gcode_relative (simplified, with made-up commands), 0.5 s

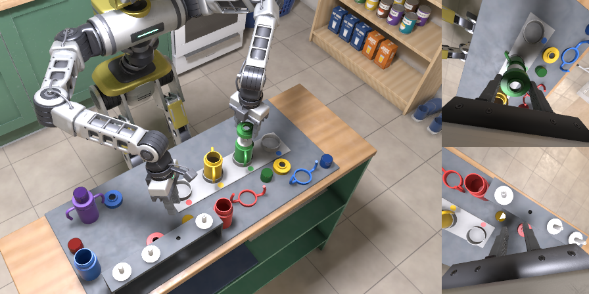R 612 -222 172, 29 5 -96, 67 -72 17, 31. L 507 105 174, 0 0 -100, 97 26 0, 57. Base. Camera 1140 -494 1185, -48 38 -79, 58 81 4

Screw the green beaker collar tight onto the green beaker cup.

T1 G91 G1 X52.6 Y-99.7 Z0.7 A14.9 B-2.6 C-31.1 S30.6
T2 G91 G1 X0.0 Y-0.5 Z-5.6 A0.0 B0.0 C0.0 S46.7
